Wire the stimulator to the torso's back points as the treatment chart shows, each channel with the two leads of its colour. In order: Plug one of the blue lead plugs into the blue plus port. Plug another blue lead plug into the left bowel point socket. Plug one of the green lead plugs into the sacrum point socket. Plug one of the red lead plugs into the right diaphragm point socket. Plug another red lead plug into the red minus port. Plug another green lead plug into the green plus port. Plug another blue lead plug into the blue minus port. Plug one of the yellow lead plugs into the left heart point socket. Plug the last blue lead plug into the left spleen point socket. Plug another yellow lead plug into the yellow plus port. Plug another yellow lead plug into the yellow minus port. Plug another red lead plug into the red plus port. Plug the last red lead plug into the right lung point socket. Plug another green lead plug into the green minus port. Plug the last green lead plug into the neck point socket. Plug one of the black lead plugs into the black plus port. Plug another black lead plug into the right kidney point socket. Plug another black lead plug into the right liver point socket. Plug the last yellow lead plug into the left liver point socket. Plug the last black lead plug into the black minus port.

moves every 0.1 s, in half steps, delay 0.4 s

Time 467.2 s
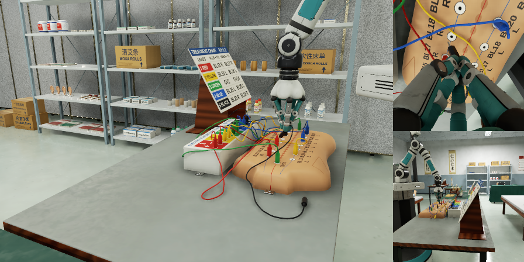C515 R570565497500600500547500412005t500489650i508498651m505509652r493509652l498500648e619416475

hold
hold
hold
hold
hold
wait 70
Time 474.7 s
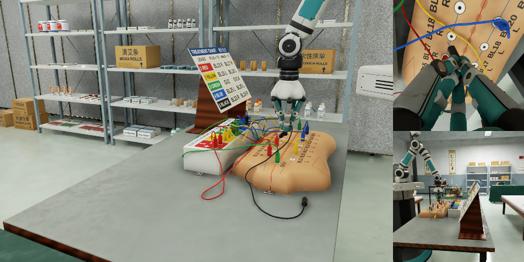C515 R570565497500600500547500412005t500489650i508498651m505508652r493509652l498500648e619416475

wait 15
R506500499
R510502500
R512508502
R512510502
R510506500
hold
hold
hold
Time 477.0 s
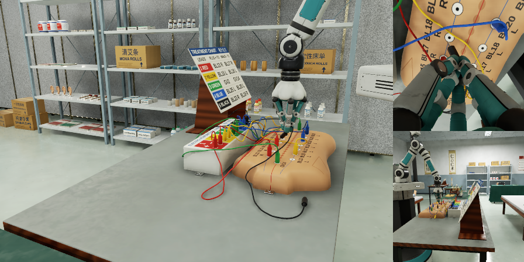C515 R571567498500600500547500412005t500489650i508498651m505508652r493509652l498500648e618416476

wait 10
R500502503
R499504504
hold
R501500498
R503502497
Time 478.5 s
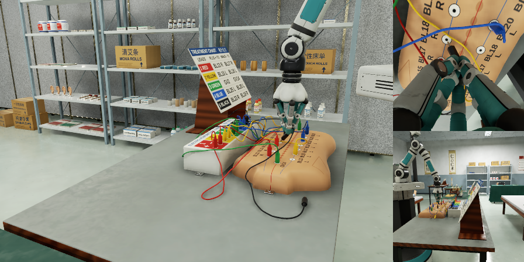C515 R572567498500600500547500412005t500489650i508498651m505508652r493509652l498500648e618416477

R501506498
R499506502
R499504504
R497498507
R495494509
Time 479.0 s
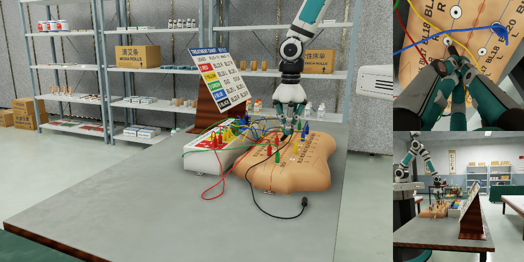C515 R571568498500600500547500412005t500489650i508498651m505508652r493509652l498500648e617417477

R492492509
R493492512
R491494514
R491496514
R490498515
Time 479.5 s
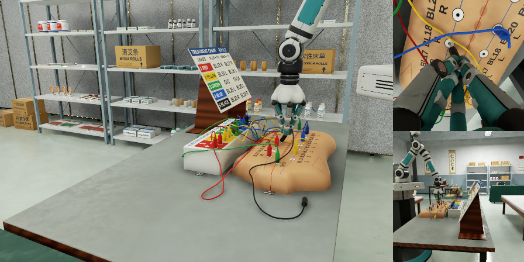C515 R570568500500600500547500412005t500489650i508497651m505508651r493508652l497500649e617418478

R493500515
R497508510
R500516503
R503520500
R504520498
